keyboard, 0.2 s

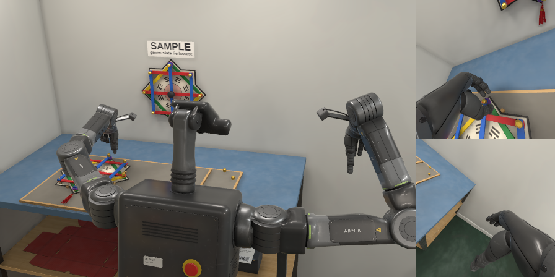R 397 575 1158, 0 100 0, 28 0 96, 96, tips 15 -12 123, 21 106 124, 4 106 125, -13 107 122, -28 104 102. L -422 780 1739, 0 100 0, 23 0 -97, 23, tips 15 -28 125, 24 -66 125, 6 -66 126, -10 -40 66, -22 -40 59. Base. Camera 853, -1 39 92, 100 3 0

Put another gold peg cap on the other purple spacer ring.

L> d43 s10 little 1 1 1
